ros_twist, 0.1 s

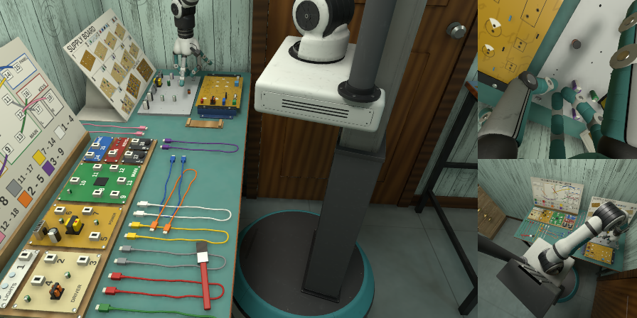R 571 -268 844, -1 1 -100, 99 -11 -1, 10, tips 0 -12 144, 110 -36 132, 8 11 144, -8 11 144, -109 -35 133. Base. Camera -31 914 1461, 24 -74 -62, -95 -32 1

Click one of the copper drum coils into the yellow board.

twist: {linear: {x: 0.146, y: -0.127, z: -0.011}, angular: {x: -0.02, y: 0.01, z: -0.37}}
gripper: {position: 0.012}
thumb: {thumb_x: 0.000, thumb_y: 0.000, thumb_z: 0.000}
index: {index_x: 0.000, index_y: 0.000, index_z: 0.000}
middle: {middle_x: 0.000, middle_y: 0.000, middle_z: 0.000}
ring: {ring_x: -0.003, ring_y: 0.009, ring_z: 0.008}
little: {little_x: 0.012, little_y: 0.008, little_z: 0.014}
cmd_vel: {linear: {x: 0.000, y: 0.000}, angular: {z: 0.00}}
